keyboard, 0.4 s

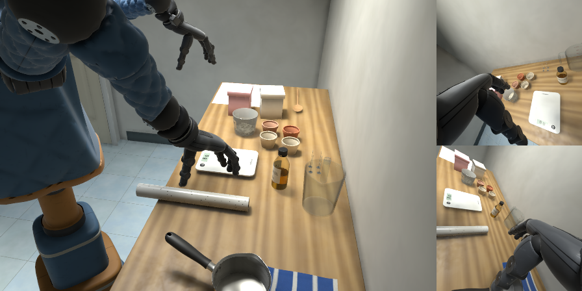R -31 466 635, 0 100 0, 83 0 55, 96, tips 17 -13 122, 29 106 124, 6 107 125, -18 107 121. L -72 340 1051, 0 100 0, -83 0 -55, 96, tips 17 13 122, 29 -106 123, 6 -107 125, -18 -107 121. Camera 1641, 0 53 85, 100 0 0

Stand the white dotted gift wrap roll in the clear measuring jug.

R> a15 f40 w29 q8 x22 thumb 0 16 2 index -1 -12 1 middle 0 -17 0 ring 2 -16 0
